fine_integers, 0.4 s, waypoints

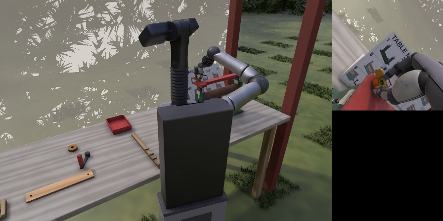R 491 -267 292, 3 2 -100, 97 26 3, 7, tips 13 26 104, 13 52 105, 6 37 53, -8 36 46. Base. Camera -705 249 771, 85 -22 -47, -27 -96 -3
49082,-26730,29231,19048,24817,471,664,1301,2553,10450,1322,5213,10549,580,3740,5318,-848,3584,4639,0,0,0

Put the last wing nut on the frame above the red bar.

49131,-26755,29098,19059,24822,459,1680,1300,1644,10459,1329,6150,10551,579,3694,5519,-847,3536,4835,2,-14,-1
